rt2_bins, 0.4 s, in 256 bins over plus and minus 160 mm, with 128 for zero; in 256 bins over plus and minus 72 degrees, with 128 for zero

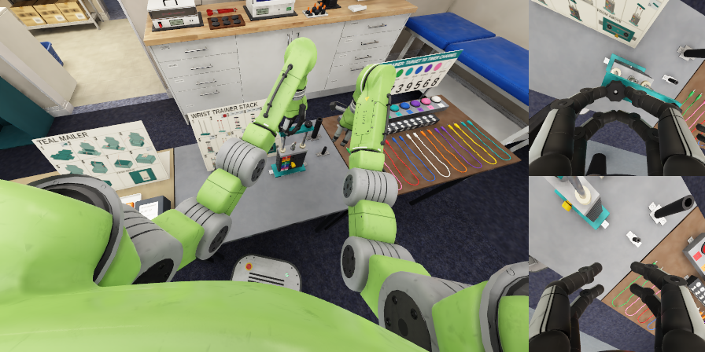R 655 -199 263, 11 0 -99, 94 -32 11, 40, tips 19 -28 147, 18 28 147, -18 28 147, -18 -28 146. L 599 14 313, 0 0 -100, 74 -67 0, 21, tips 19 16 147, 18 -21 145, -18 -5 140, -18 5 140. Base. Camera 103 11 806, 49 10 -87, 19 -98 0

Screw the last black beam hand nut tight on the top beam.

0 128 128 128 128 128 128 175 128 128 128 128 128 128 128 128 128 128 128 128 126 129 128 128 128 112 243 128 128 128 128 128 128 128 128 128 128 128 128 128 128 128
